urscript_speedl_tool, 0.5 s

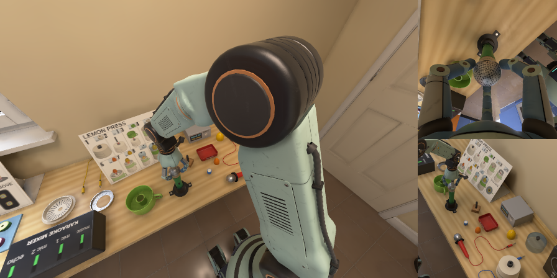R -152 545 326, 0 100 0, 59 0 -81, 49, tips 0 -32 146, 27 17 146, -29 16 146. Base. Camera 734, 0 72 69, 100 0 0

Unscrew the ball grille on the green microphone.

speedl(in_tool([0.000, 0.000, -0.001, 0.00, 0.00, 0.63]), a=5)
rq_move(151)
set_thumb([0.000, -0.005, 0.001])
set_index([0.007, 0.002, 0.001])
set_middle([-0.004, 0.003, 0.001])
set_base([0.000, 0.000, 0.000])
